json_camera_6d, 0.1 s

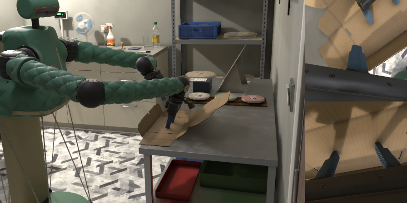R 88 109 1856, -23 90 36, -29 29 -91, 80. L 58 -17 1957, 50 86 0, -84 49 -25, 0. Base. Camera 666, -4 -96 -29
{"right": {"position": [0.088, 0.109, 1.856], "rotation": [0.930, 0.312, -0.192, -0.285, 0.289, -0.914], "gripper": 0.080}, "left": {"position": [0.058, -0.017, 1.957], "rotation": [0.221, -0.127, -0.967, -0.835, 0.487, -0.254], "gripper": 0.000}, "base": [0.000, 0.000, 0.000]}

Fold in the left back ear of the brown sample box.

{"right": {"position": [0.087, 0.119, 1.859], "rotation": [0.931, 0.314, -0.189, -0.283, 0.289, -0.915], "gripper": 0.080}, "left": {"position": [0.081, -0.018, 1.965], "rotation": [0.341, -0.165, -0.926, -0.852, 0.361, -0.378], "gripper": 0.000}, "base": [0.000, 0.000, 0.000]}
